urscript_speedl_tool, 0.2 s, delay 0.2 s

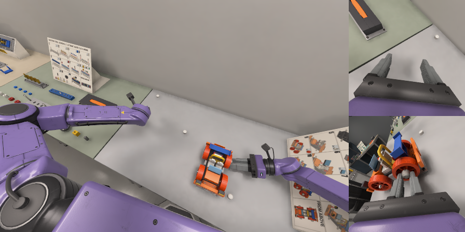R 270 622 206, -90 38 22, 38 42 82, 20. L -192 562 468, -25 70 67, 94 0 35, 78. Base. Camera 1520, 0 79 62, 100 0 0

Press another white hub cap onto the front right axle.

speedl(in_tool([0.004, -0.002, 0.000, 0.00, 0.00, 0.00]), a=5) # right
rq_move(161) # right
speedl(in_tool([-0.003, -0.007, -0.001, 0.00, 0.00, 0.00]), a=5) # left
rq_move(45) # left
set_base([0.000, 0.000, 0.00])
